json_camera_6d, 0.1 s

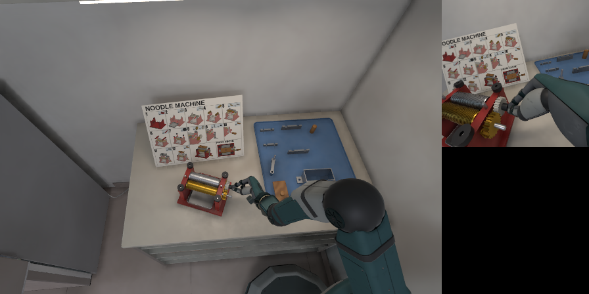R 57 162 964, -76 19 62, 29 -75 59, 0, tips 14 42 124, 18 50 125, 6 44 70. Base. Camera 1012, 0 -53 -85
{"arm": {"position": [0.057, 0.162, 0.964], "rotation": [-0.581, -0.629, -0.516, 0.291, -0.753, 0.590], "gripper": 0.000, "thumb": [0.014, 0.042, 0.124], "index": [0.018, 0.050, 0.125], "middle": [0.006, 0.044, 0.070]}, "base": [0.000, 0.000, 0.000]}

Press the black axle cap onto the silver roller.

{"arm": {"position": [0.060, 0.163, 0.964], "rotation": [-0.582, -0.627, -0.518, 0.292, -0.756, 0.586], "gripper": 0.000, "thumb": [0.017, 0.056, 0.118], "index": [0.020, 0.035, 0.118], "middle": [0.006, 0.044, 0.069]}, "base": [0.000, 0.000, 0.002]}
